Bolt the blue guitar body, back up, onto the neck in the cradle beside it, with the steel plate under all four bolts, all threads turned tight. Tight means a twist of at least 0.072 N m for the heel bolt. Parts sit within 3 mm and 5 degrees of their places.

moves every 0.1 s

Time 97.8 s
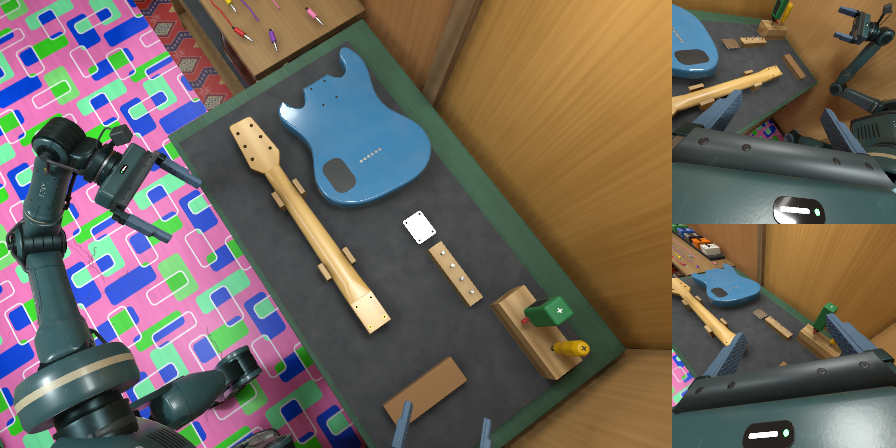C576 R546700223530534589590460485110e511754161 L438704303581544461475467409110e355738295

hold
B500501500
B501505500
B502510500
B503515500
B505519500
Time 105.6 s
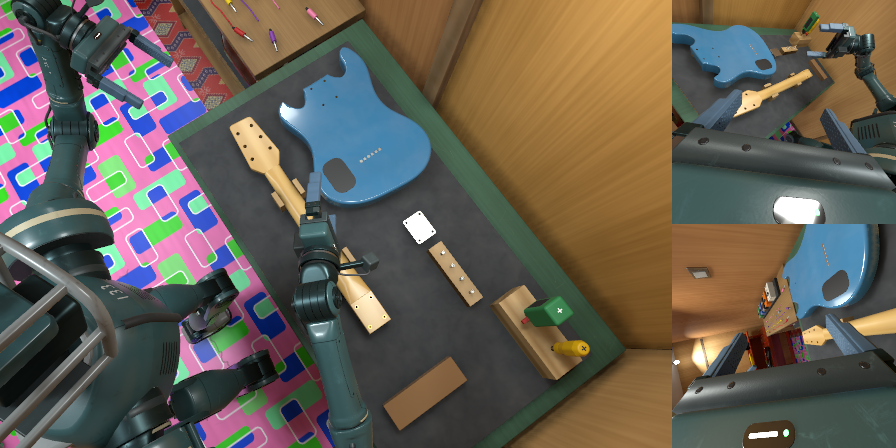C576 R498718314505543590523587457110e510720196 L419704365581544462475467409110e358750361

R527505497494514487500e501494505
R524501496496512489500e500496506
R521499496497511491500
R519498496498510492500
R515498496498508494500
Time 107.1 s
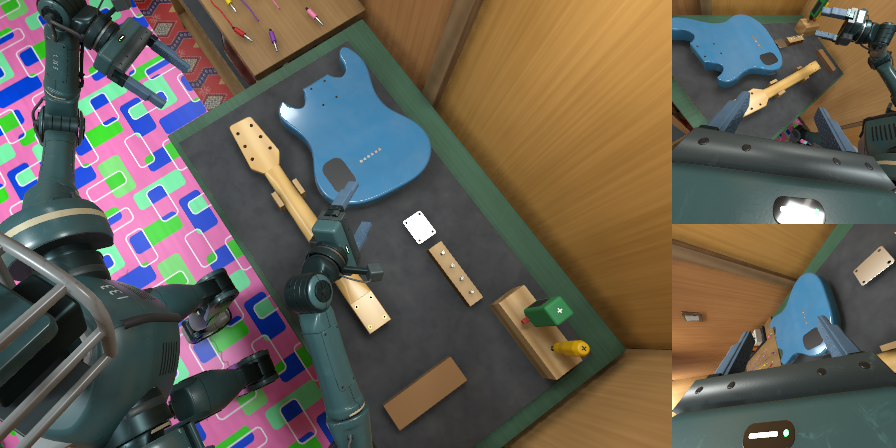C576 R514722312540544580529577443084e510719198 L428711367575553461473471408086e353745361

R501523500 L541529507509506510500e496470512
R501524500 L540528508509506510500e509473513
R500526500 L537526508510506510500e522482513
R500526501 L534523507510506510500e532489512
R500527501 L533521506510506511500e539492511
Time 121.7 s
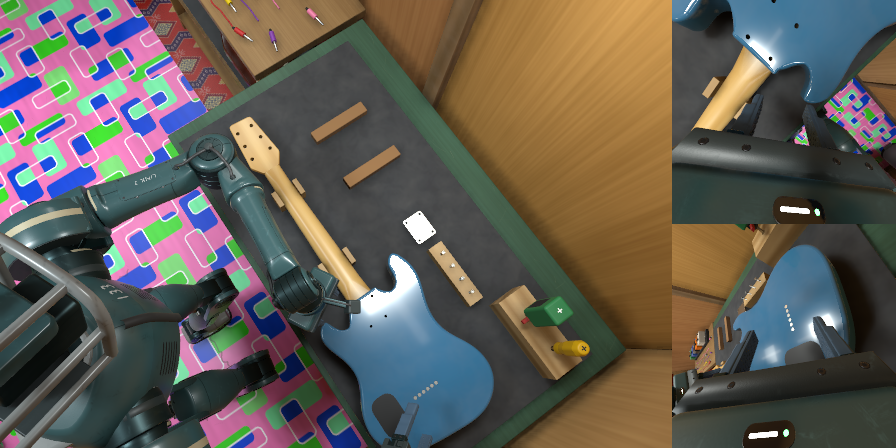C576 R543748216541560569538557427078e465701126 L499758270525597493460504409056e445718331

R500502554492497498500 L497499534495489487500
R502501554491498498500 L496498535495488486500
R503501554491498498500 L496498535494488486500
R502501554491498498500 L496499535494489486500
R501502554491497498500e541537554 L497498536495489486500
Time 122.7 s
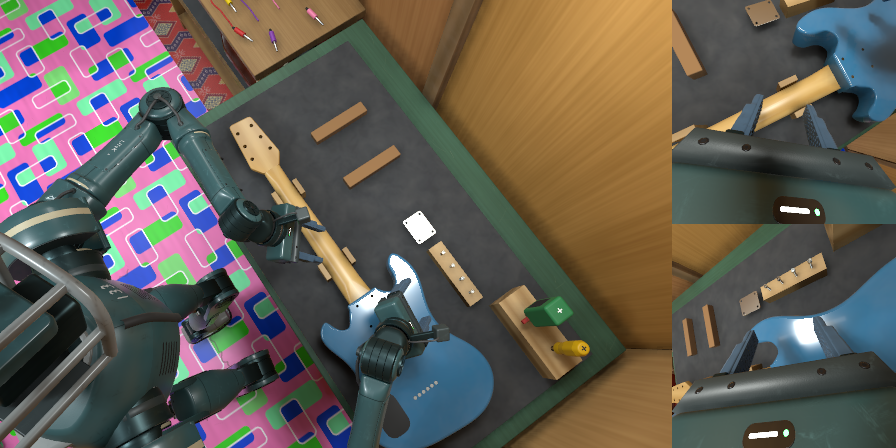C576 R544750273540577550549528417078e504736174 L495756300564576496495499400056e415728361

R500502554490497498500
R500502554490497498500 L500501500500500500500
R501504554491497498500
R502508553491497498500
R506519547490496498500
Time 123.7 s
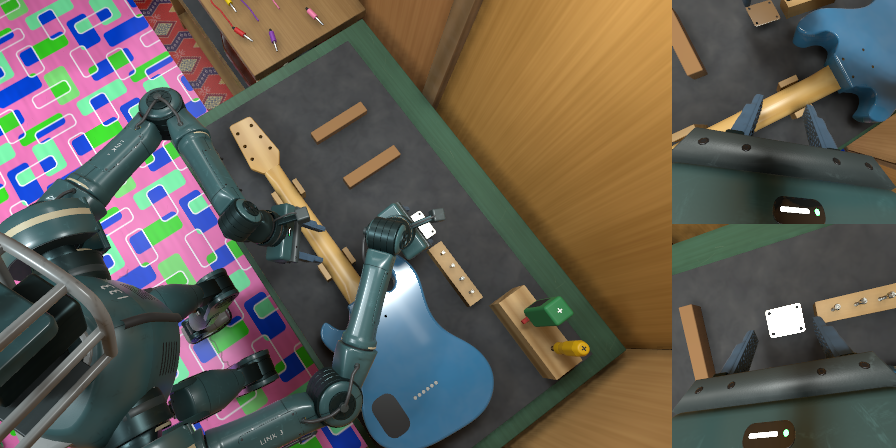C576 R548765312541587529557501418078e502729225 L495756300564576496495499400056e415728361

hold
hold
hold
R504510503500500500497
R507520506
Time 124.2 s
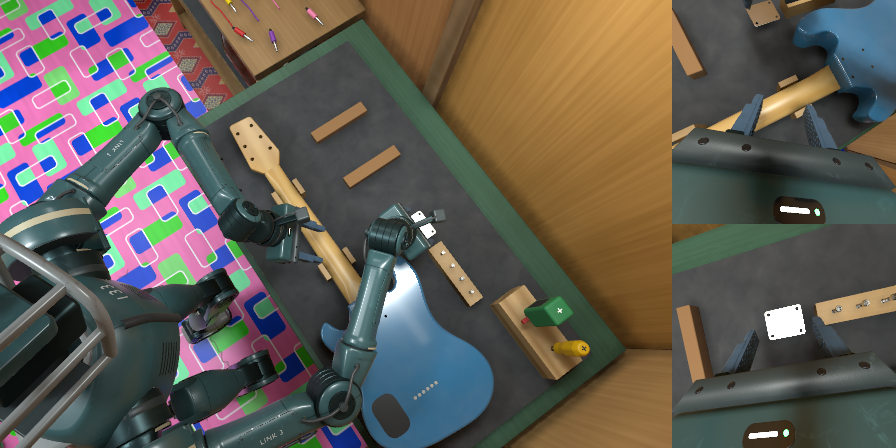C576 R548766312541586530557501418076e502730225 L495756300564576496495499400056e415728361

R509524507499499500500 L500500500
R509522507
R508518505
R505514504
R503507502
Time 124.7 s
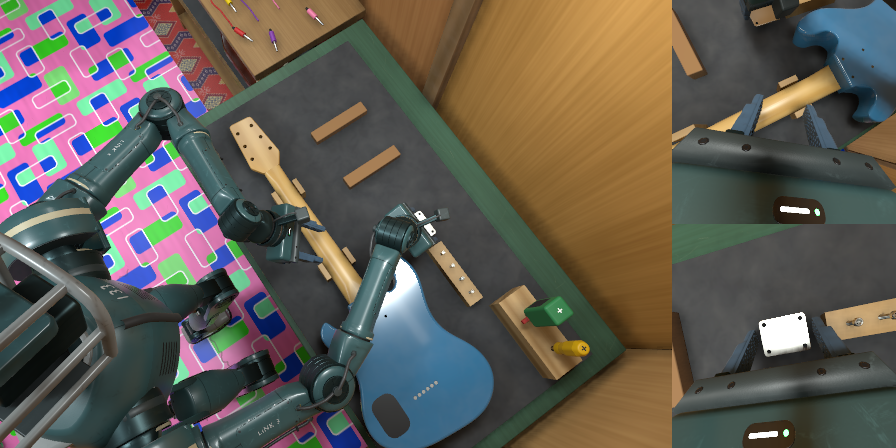C576 R553776315540587529558500419075e499732231 L495756300564576496495499400056e415728361

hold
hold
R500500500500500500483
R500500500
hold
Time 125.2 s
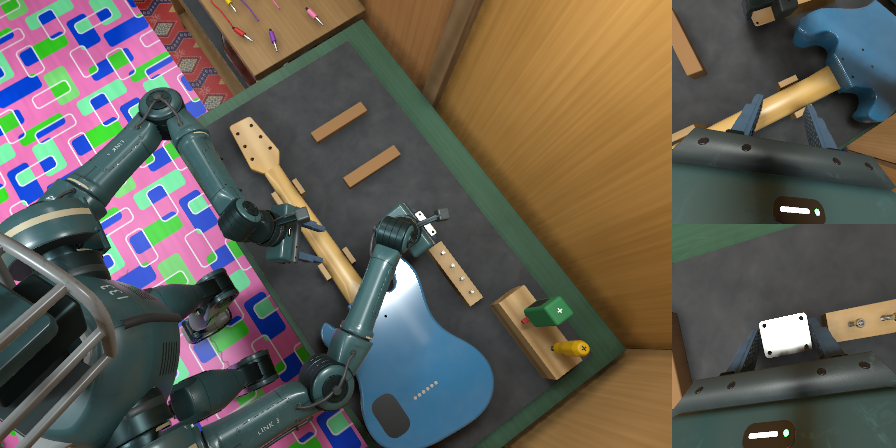C576 R553777315540587529558500419066e499732231 L495756300564576496495499400056e415728361

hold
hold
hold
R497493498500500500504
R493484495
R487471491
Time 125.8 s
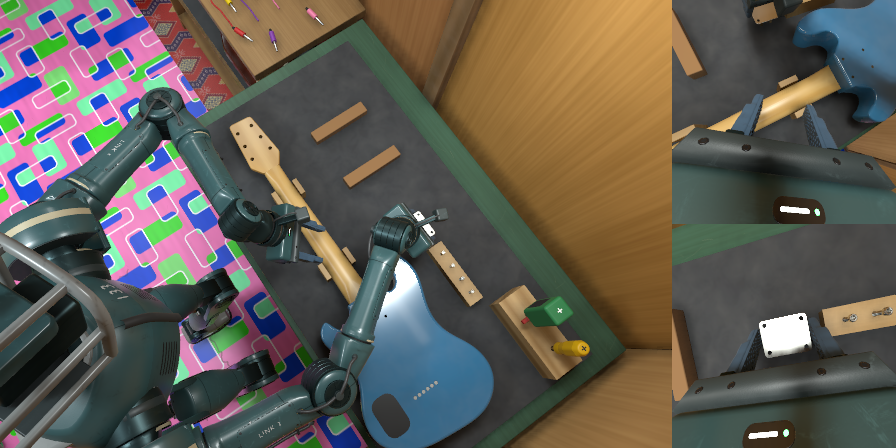C576 R551773314540587529558500419066e500732229 L495756300564576496495499400056e415728361

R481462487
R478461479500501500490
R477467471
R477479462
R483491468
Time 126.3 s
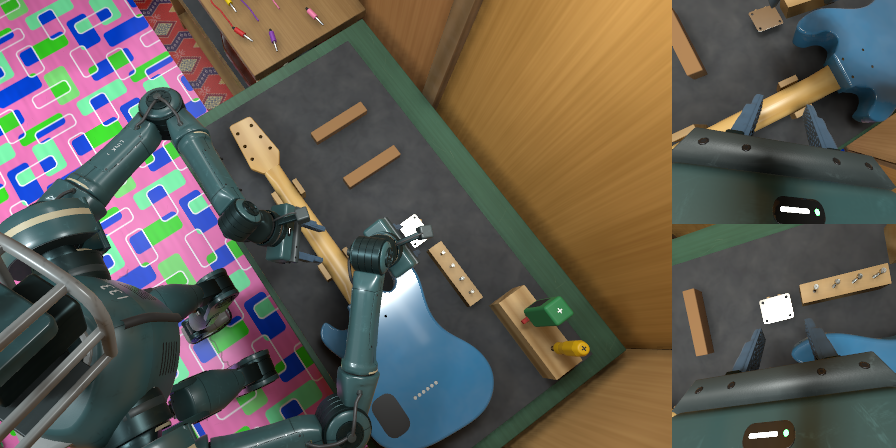C576 R540757300541586529557500418056e506729214 L495756300564576496495499400056e415728361

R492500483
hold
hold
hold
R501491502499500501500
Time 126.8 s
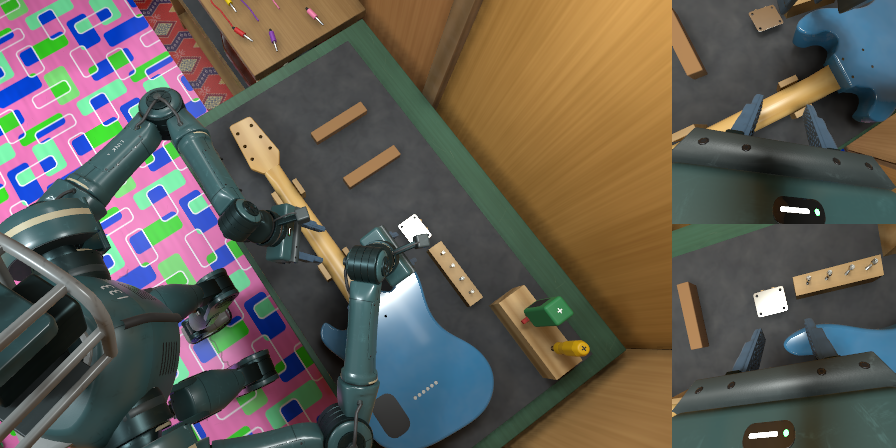C576 R539757297541587529557500418056e507730210 L495756300564576496495499400056e415728361

R504483507498499502500
R513484521497499504500
R520495533496499506522
R517517530496499506500
R510536519496499505500
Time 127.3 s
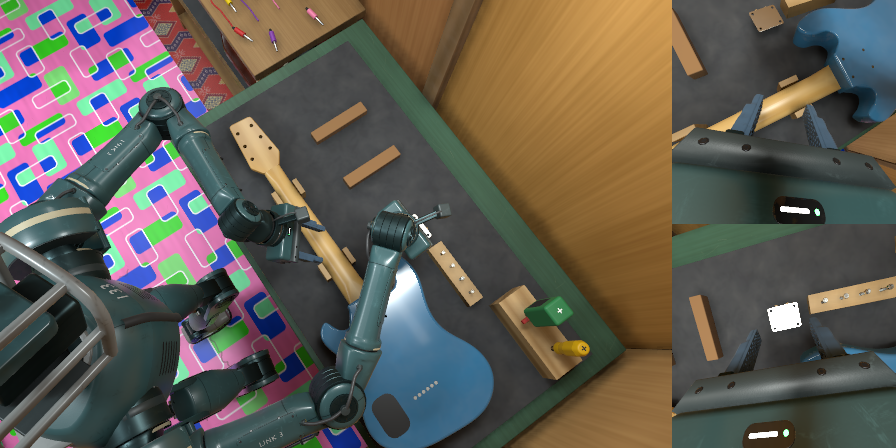C576 R545754308533591524559500419068e504723226 L495756300564576496495499400056e415728361

R505539507497499504500
R501529502498499503500
R500515500
R500505500
hold
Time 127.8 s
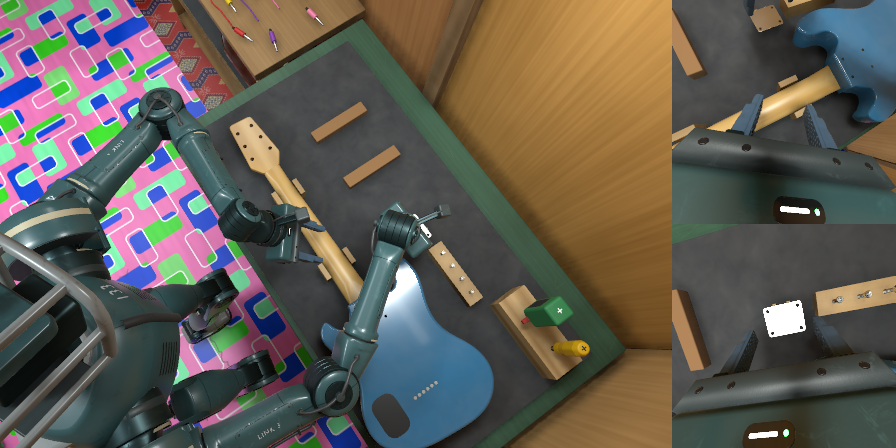C576 R546767310529593522560500420078e501726230 L495756300564576496495499400056e415728361

hold
hold
R503508502500500500497
R506517504
R507521505
R506519505
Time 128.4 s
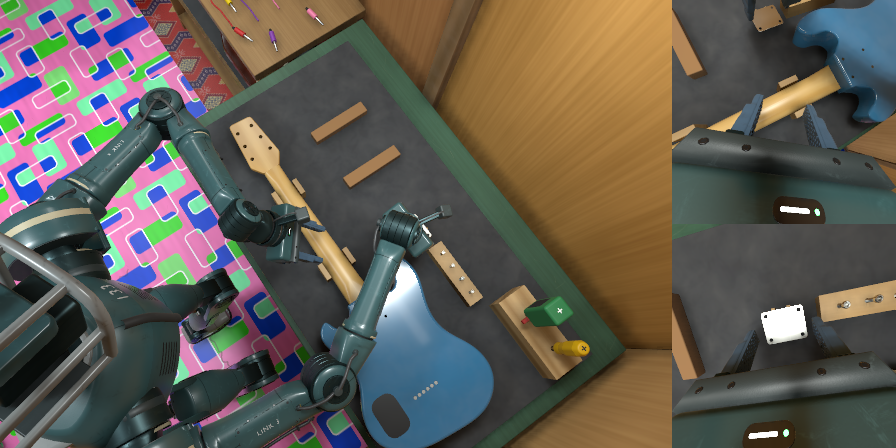C576 R548772312529593521560500420075e499727232 L495756300564576496495499400056e415728361

R505516504
R504512503
R502507501
hold
R500500500
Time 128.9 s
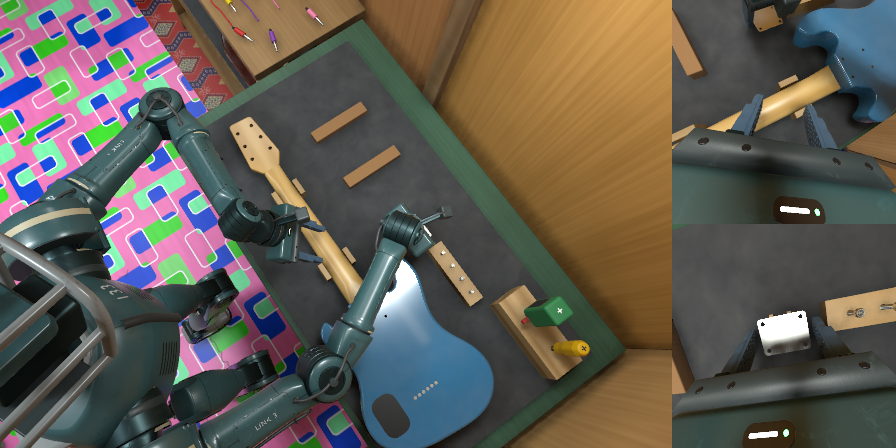C576 R549778313529593522560500420075e497729235 L495756300564576496495499400056e415728361

hold
R500500500500500500481
hold
R500500500
hold
hold
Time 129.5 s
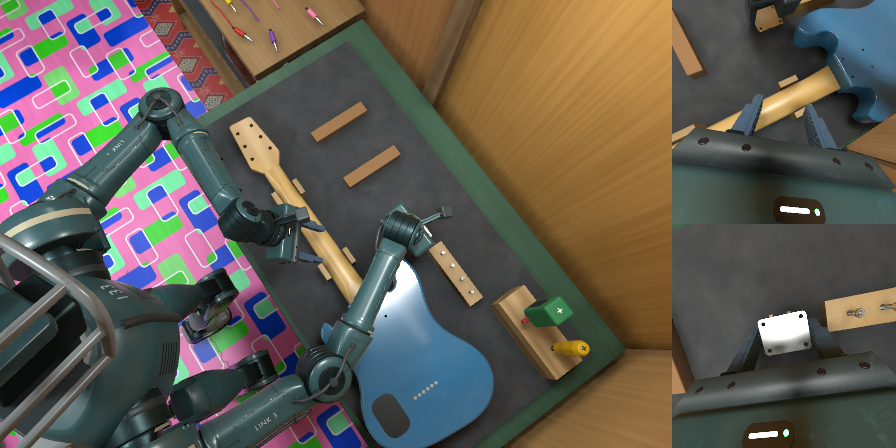C576 R549778313529593521560500420065e497729235 L495756300564576496495499400056e415728361

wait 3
R498493499
R495483497500501500500
R491469493
R487459489
R483458482
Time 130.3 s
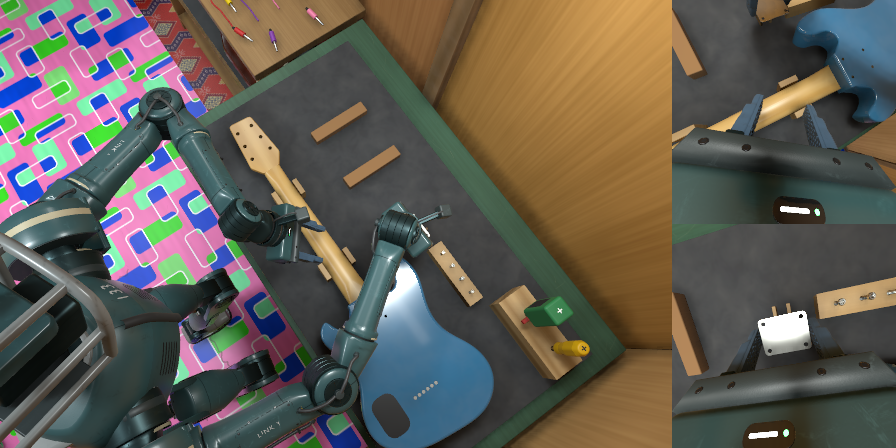C576 R547769311529593521559500419065e501726230 L495756300564576496495499400056e415728361

R481464474
R480478463500501501500
R479491456e511512456
R479501452499501501500
R479504451
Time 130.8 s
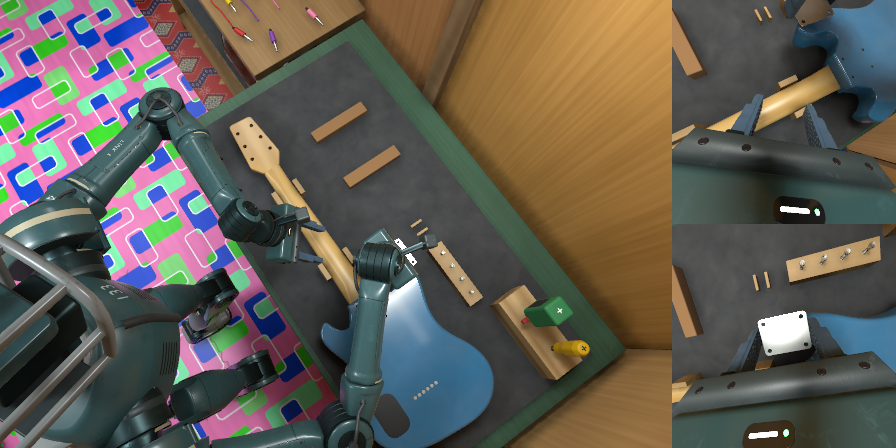C576 R536756291530593521558500419065e508728209 L495756300564576495494499400056e415728361

R479505451499501501500
R480505453
R484504463
R489504475
R494502487500501500500
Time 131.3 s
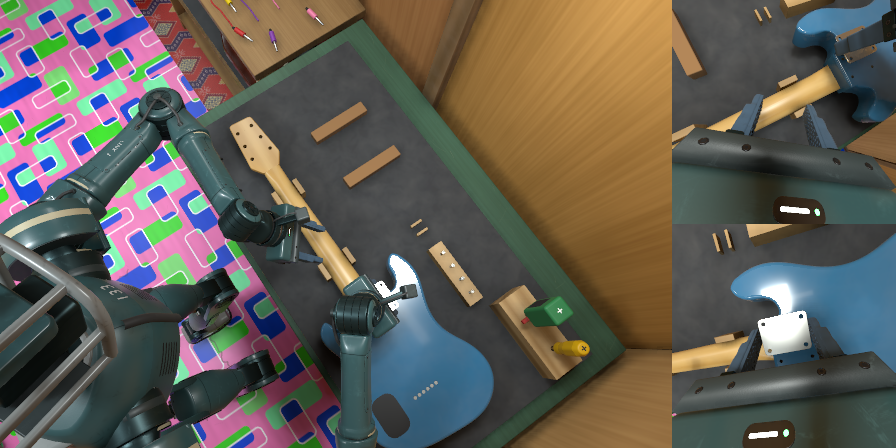C576 R527758270529593521557500418065e507732188 L495756300564576496495499400056e415728361

hold
hold
hold
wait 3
R497502497
R494505494
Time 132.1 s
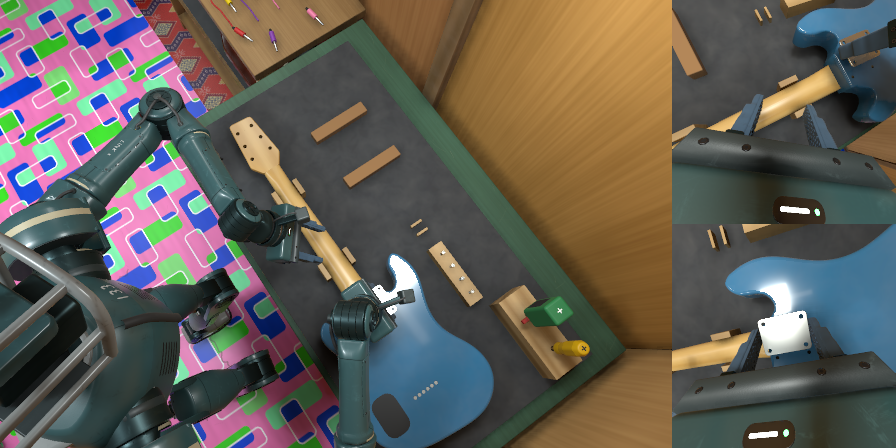C576 R526758269530593520557500418065e507732187 L495756300564576496495499400056e415728361

R492507492
R492507492
R495506495
R498506498
R499504499
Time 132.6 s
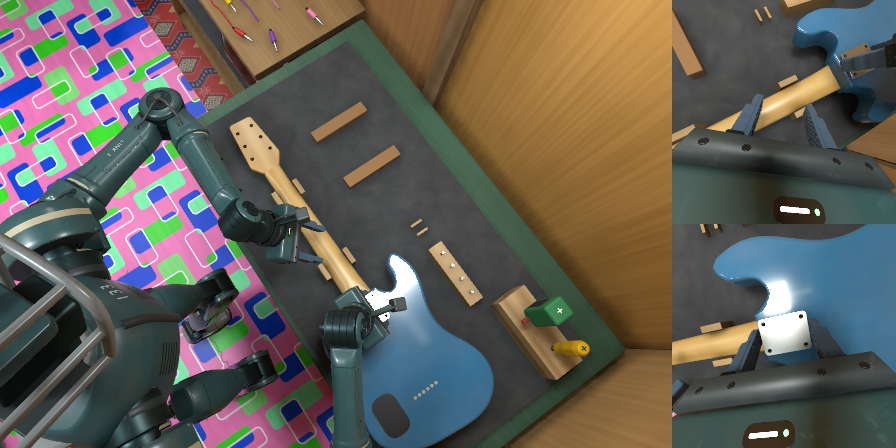C576 R523762266530593521557500418065e506734183 L495756300564576496495499400056e415728361

hold
hold
hold
R500502500500500501510
R500502500500500501508
hold
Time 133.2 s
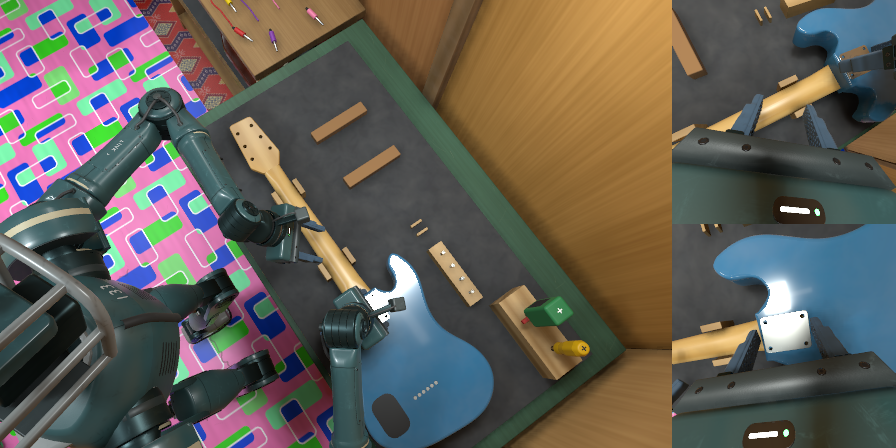C576 R523762266530593521557500418071e506734183 L494756300564576496495499400056e415728361

R501502499
R501502499500500500500
hold
hold
R503492501501500499460
R508484505502500498460
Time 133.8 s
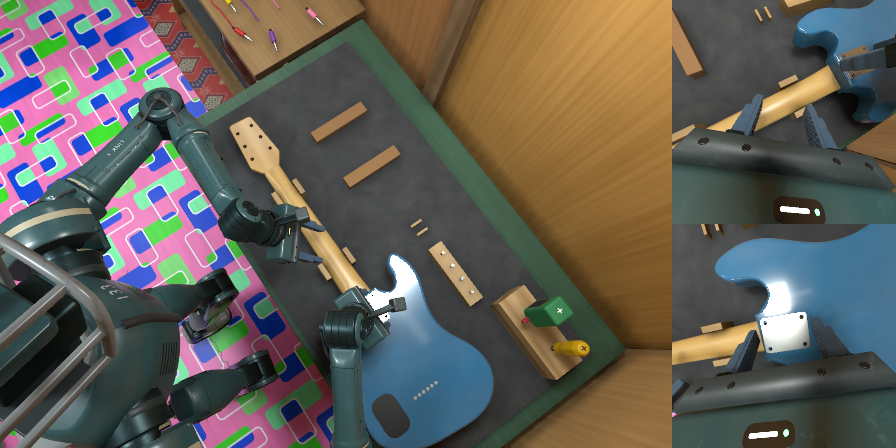C576 R523761266531593521557500418073e506734183 L495756300564576496495499400056e415728361

R521484518503500497460
R535492530503500495461
R543498536503500495500
R545499537504500494500
R545501537504500494500
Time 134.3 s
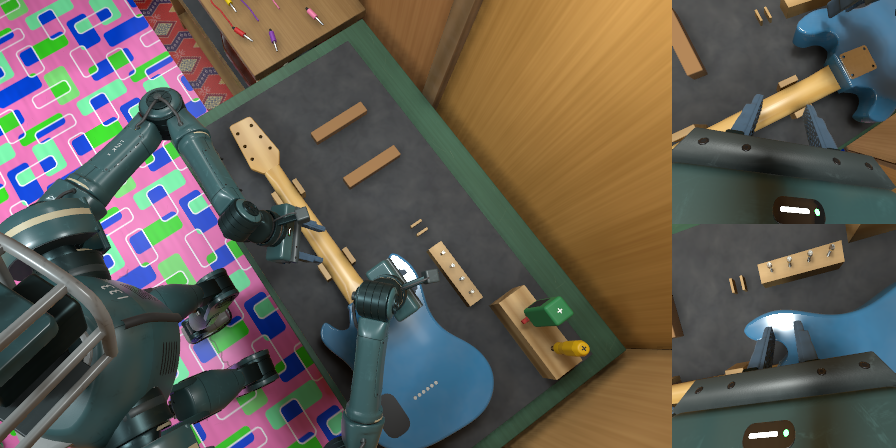C576 R540757280537589526557500418028e508731196 L495756300564576496495499400056e415728361

R545504536504500494500
R544513534504500494500
R540520530505500493500
R531522522504500494500
R521518514502500496500
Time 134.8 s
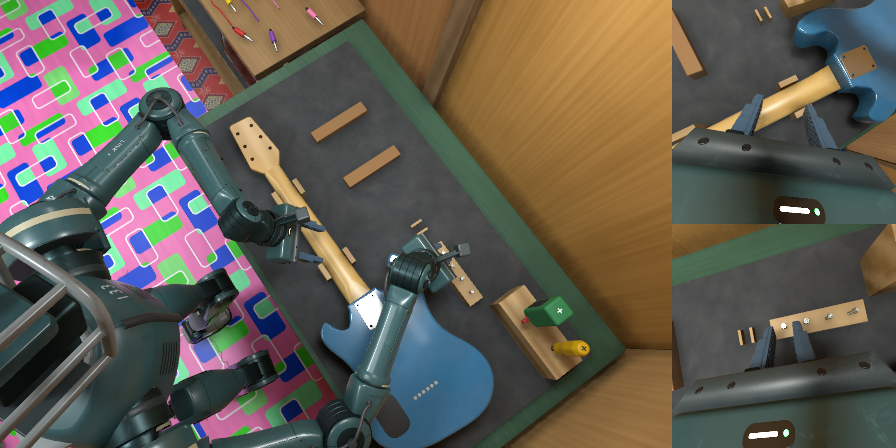C576 R561764297545583532557500418025e506731211 L495756300564576496495499400056e415728361

R511510507
R503504503501500499500
hold
hold
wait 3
R500504500
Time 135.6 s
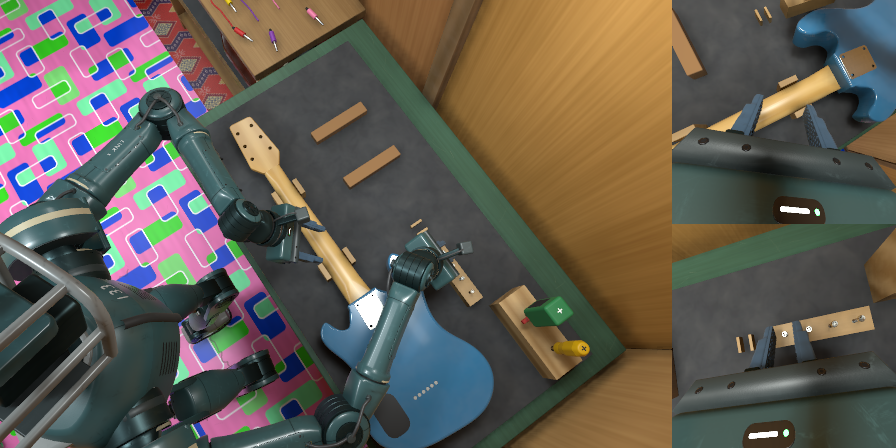C576 R564766298547582533557500418025e506732213 L495756300564576496495499400056e415728361

R500508501
R500509501
R499507500
R499504500
R500502500
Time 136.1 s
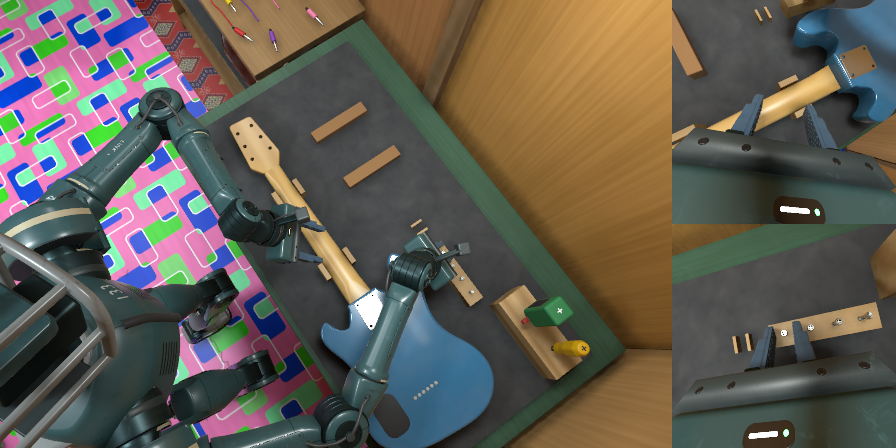C576 R563770299547582533557500418025e505734213 L495756300564576496495499400056e415728361

hold
R500500500500499500496
hold
R500500500500500500500
R500500500500500500496
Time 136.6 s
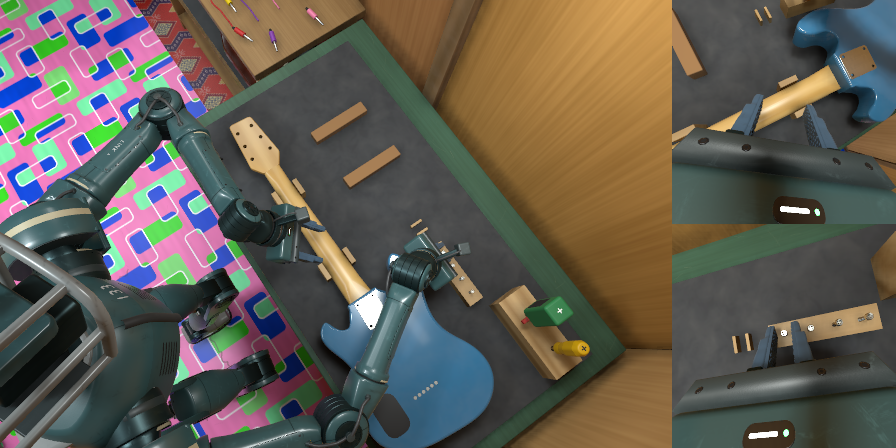C576 R563770299547582533558500418021e505734213 L495756300564576496495499400056e415728361

hold
R500500500500500500496
hold
R500500500500500500497
hold
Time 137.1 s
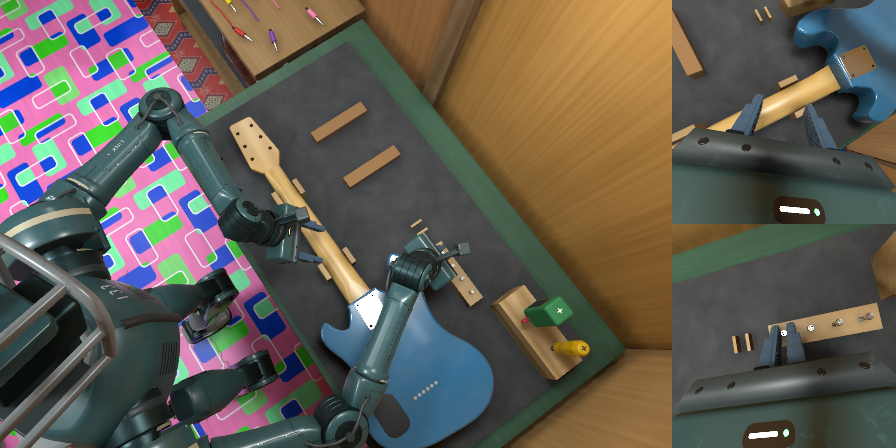C576 R563770299547582533558500418009e505734213 L495756300564576496495499400056e415728361

R500500500500500500497
hold
hold
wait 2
R500493500
R500487500
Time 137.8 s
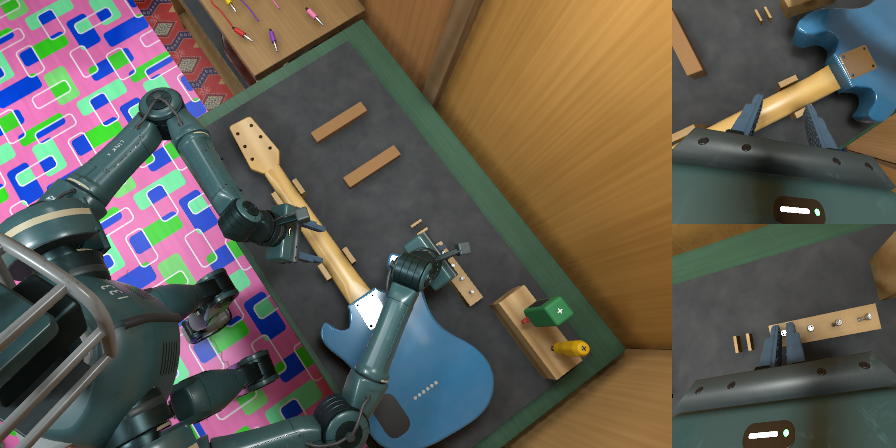C576 R563768299547582533558500418008e505733213 L495756300564576496495499400056e415728361

R501480500
R499477499
R493470495
R485466490
R475468483
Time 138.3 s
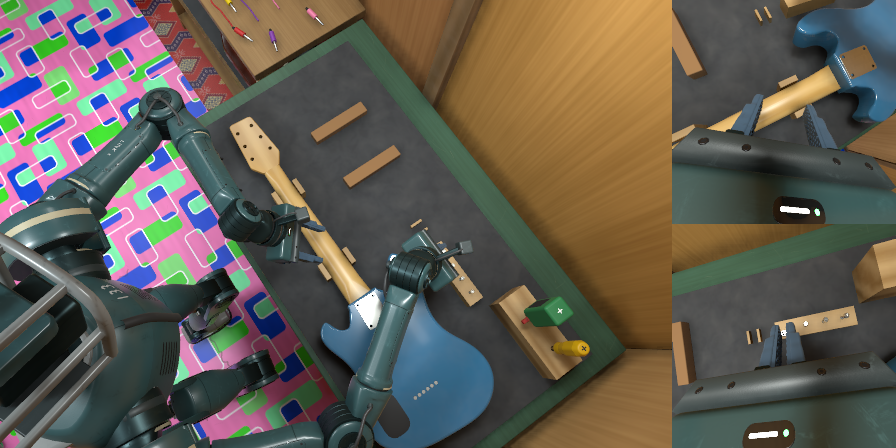C576 R559753296547582533558500418008e507728211 L495756300564576496495499400056e415728361

R466475478
R459486475
R456496474
R455501473500500501500
R455502473
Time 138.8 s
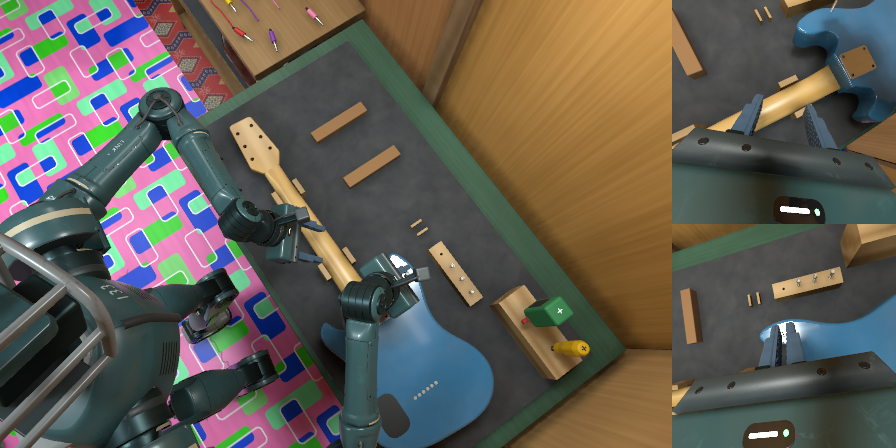C576 R540748284547582533557500418008e508729195 L495756300564576495495499400056e415728361

R455502473
R456502474
R462503477
R469506481
R477509485
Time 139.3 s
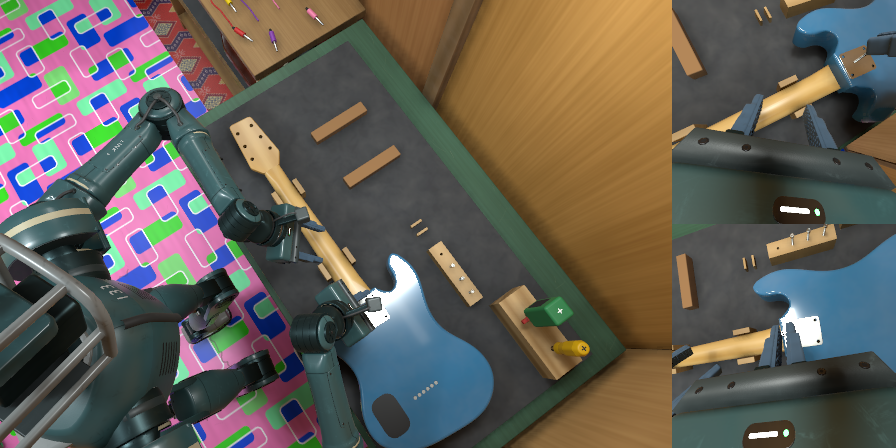C576 R518750270547582534558500418008e507732184 L495756300564576496495499400056e415728361

R484509490500500501500
R492506495
hold
hold
R500500500
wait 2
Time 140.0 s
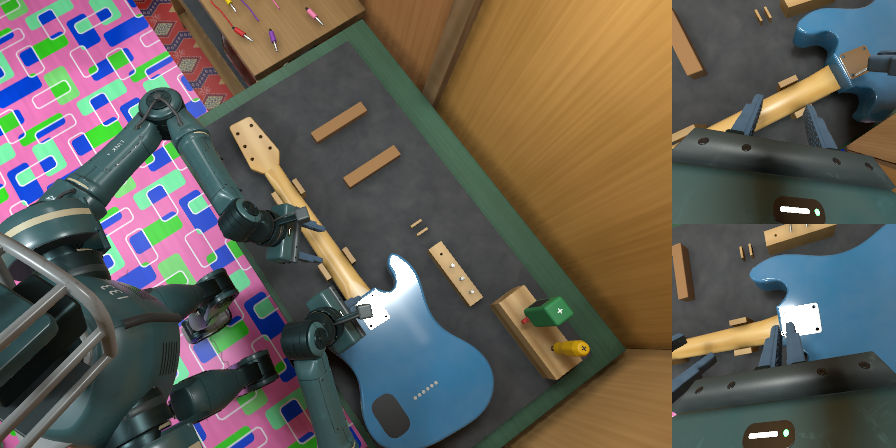C576 R515752268547582533557501418008e506733181 L495756300564576496495499400056e415728361

hold
R500501501
R500502502
R501503501
R502503500
R501503499
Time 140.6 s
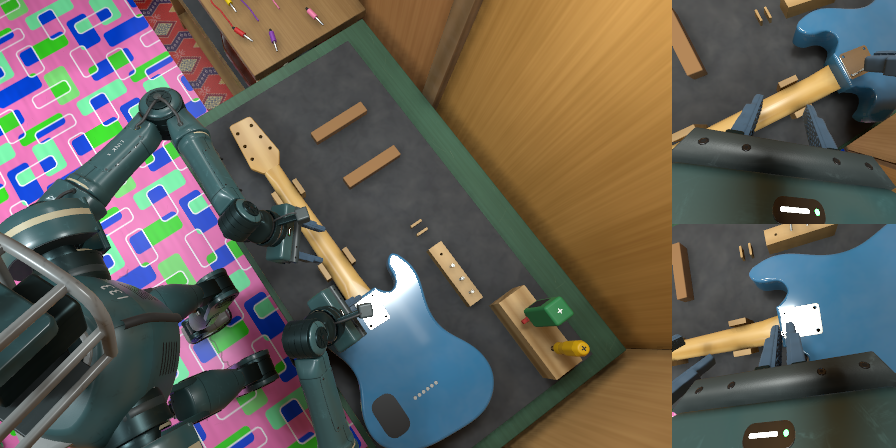C576 R516753268546582533557501418008e506734181 L495756300564576496495499400056e415728361

hold
R499500499
R499500499
R499500498
R499500498
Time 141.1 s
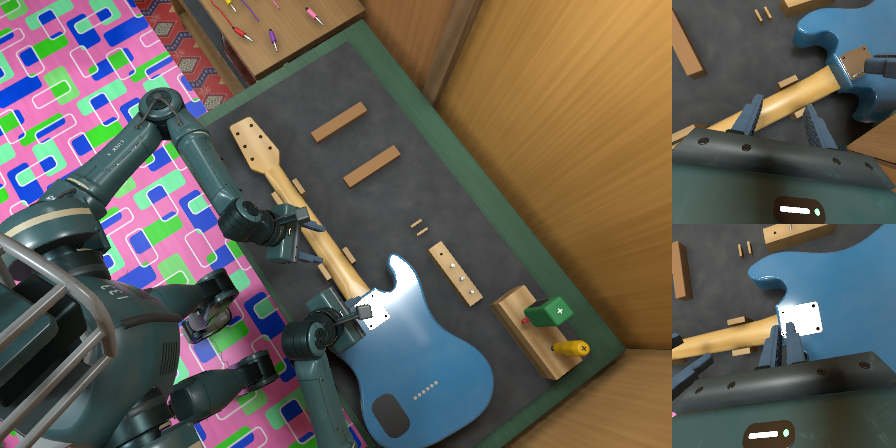C576 R515753268547582534557501418008e506734181 L495756300564576496495499400056e415728361

hold
R500501500
R500503500
R500504500
hold
